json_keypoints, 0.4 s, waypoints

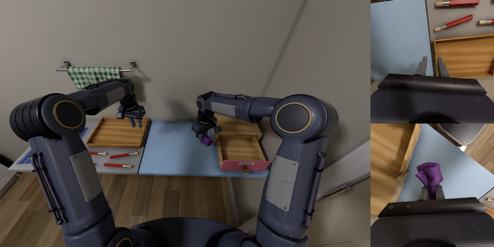R 507 -72 924, 0 0 -100, -58 82 0, 13. L 556 267 951, 0 -1 -100, 18 98 -1, 26. Base. Camera 55 3 1482, 70 2 -71, 3 -100 0
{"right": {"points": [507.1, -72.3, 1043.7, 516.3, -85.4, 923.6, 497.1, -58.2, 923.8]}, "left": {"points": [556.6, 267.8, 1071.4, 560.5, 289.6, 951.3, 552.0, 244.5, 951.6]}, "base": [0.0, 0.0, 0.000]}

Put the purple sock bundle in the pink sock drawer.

{"right": {"points": [488.0, -222.2, 1044.3, 490.3, -236.2, 924.3, 485.6, -209.0, 924.2]}, "left": {"points": [556.4, 267.7, 1071.5, 560.4, 289.6, 951.4, 551.9, 244.4, 951.7]}}
